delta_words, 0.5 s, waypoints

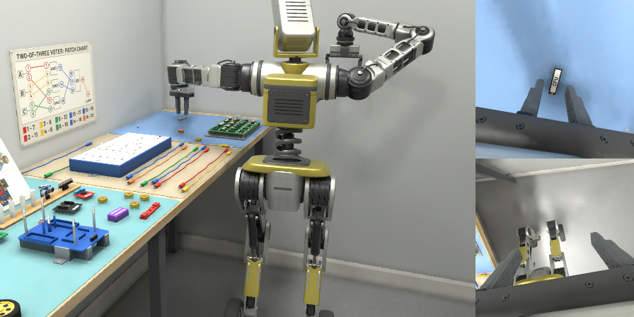R 422 270 1958, 1 100 0, 98 -1 -19, 110. L -250 496 2268, 1 100 -1, -85 1 53, 35. Base. Camera 536, 1 30 95, 100 -2 0

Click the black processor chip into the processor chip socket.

R right 0 L down 8 away 1 tipaway 0
